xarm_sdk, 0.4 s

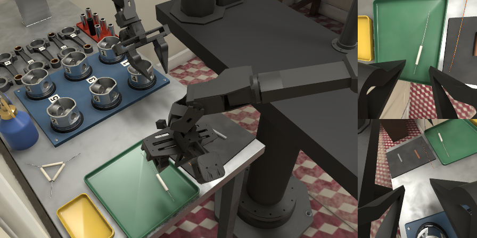R 434 -94 124, -5 65 -76, 100 3 -3, 45. L 538 146 76, 25 -14 -96, -97 1 -25, 42. Camera 714 523 659, -33 -60 -72, -86 51 -4
right.set_servo_cartesian([433.9, -94.0, 124.3, -177.5, -40.6, 90.4])
right.set_gripper_position(583)
left.set_servo_cartesian([537.8, 146.0, 75.7, -165.3, -7.9, -92.9])
left.set_gripper_position(541)

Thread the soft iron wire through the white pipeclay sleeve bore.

right.set_servo_cartesian([433.7, -93.9, 124.2, -177.5, -40.6, 90.4])
right.set_gripper_position(582)
left.set_servo_cartesian([506.1, 168.3, 120.7, -165.3, -7.9, -92.9])
left.set_gripper_position(592)
